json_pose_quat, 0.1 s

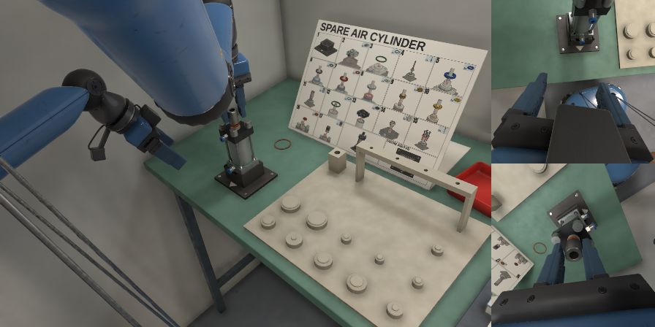R 496 142 991, 0 1 -100, -86 50 1, 30. L 354 205 954, 46 -20 -86, -39 -92 0, 80. Base. Camera -8 -416 1431, 53 58 -61, 64 -75 -15
{"right": {"position": [0.496, 0.142, 0.991], "rotation": [0.001, -0.498, 0.867, 0.003], "gripper": 0.030}, "left": {"position": [0.354, 0.205, 0.954], "rotation": [0.053, 0.946, -0.191, 0.255], "gripper": 0.080}, "base": [0.000, 0.000, 0.000]}

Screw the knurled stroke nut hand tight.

{"right": {"position": [0.495, 0.142, 0.991], "rotation": [0.000, -0.703, 0.711, 0.004]}}
